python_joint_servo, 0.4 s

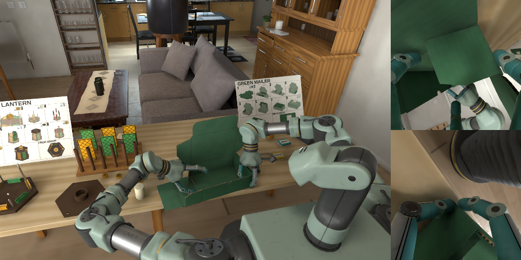R joints 99 19 -114 78 -89 99 83, 485 -99 820, -36 2 -93, -44 88 19, 6, tips 0 -11 142, 9 6 144, -9 6 141. L joints 65 51 -69 94 -80 63 19, 541 137 857, 13 -81 -57, 99 17 -1, 110, tips 0 65 146, 51 -33 147, -55 -32 147. Torso joints 261. Base. Camera -199 310 1605, 81 -19 -56, -22 -98 1
right.servo_j([1.720, 0.324, -1.993, 1.364, -1.561, 1.732, 1.442])
right.gripper.move(0.006)
right.move_thumb(0.000, -0.011, 0.142)
right.move_index(0.009, 0.006, 0.144)
right.move_middle(-0.009, 0.006, 0.141)
left.servo_j([1.142, 0.887, -1.205, 1.634, -1.396, 1.092, 0.331])
left.gripper.move(0.110)
left.move_thumb(0.000, 0.065, 0.146)
left.move_index(0.051, -0.033, 0.147)
left.move_middle(-0.055, -0.032, 0.147)
torso.move(0.261)
base.move(0.000, 0.000, 0.000)

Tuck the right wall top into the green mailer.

right.servo_j([1.709, 0.301, -2.008, 1.323, -1.552, 1.760, 1.400])
right.gripper.move(0.000)
right.move_thumb(-0.001, 0.000, 0.136)
right.move_index(-0.001, 0.004, 0.138)
right.move_middle(-0.006, -0.008, 0.137)
left.servo_j([1.127, 0.888, -1.204, 1.637, -1.399, 1.077, 0.304])
left.gripper.move(0.121)
left.move_thumb(0.000, 0.053, 0.147)
left.move_index(0.086, -0.029, 0.138)
